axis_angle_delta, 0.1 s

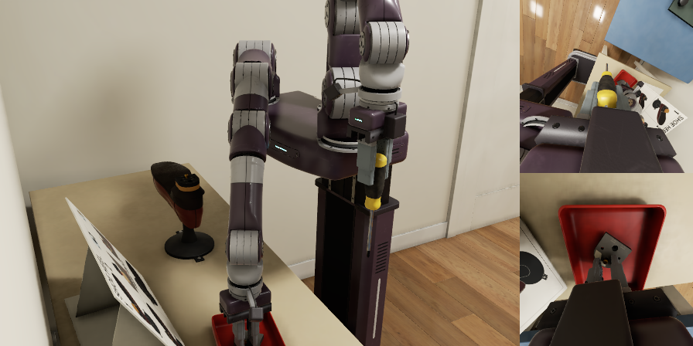R 354 248 29, 0 -1 -100, -99 11 0, 19. L 180 398 419, 0 0 -100, 99 14 0, 29. Base. Camera 798 1023 795, -48 -78 -40, -85 53 -1

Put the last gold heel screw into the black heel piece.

right position: 0.0 0.0 0.0; rotation: 0.91 -0.42 -0.05 0.1
left position: 0.0 0.0 0.0; gripper: 0.0
base: 0.0 0.0 0.0
